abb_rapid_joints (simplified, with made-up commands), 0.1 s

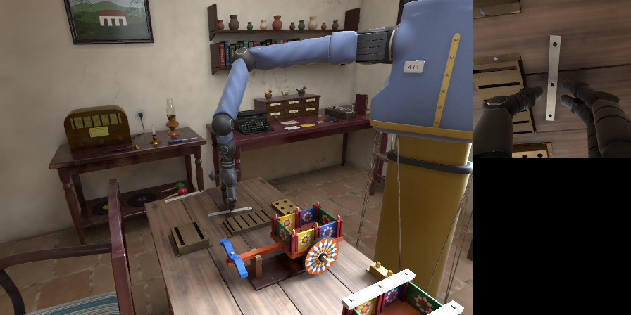R joints 87 70 -121 100 -56 -7 -120, 600 -589 54, -1 1 -100, -52 -85 0, 33, tips 0 -28 176, 15 27 178, -15 27 178. Torso joints 919. Base. Camera 1353 223 676, -66 -67 -34, -70 71 -4
MoveAbsJ [86.5,70.2,-121.3,100.1,-56.2,-6.9,-120.4], v10, fine, tool0;
g_MoveTo 33.0;
Set_thumb [0.0,-28.4,176.4];
Set_index [15.2,27.1,177.9];
Set_middle [-15.2,27.2,178.3];
Set_torso [918.6];
Set_base [0.0,0.0,0.0];

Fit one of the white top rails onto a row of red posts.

MoveAbsJ [86.3,70.2,-121.3,100.0,-55.7,-7.1,-120.6], v40, fine, tool0;
g_MoveTo 33.1;
Set_thumb [0.0,-28.5,176.4];
Set_middle [-15.2,27.3,178.2];
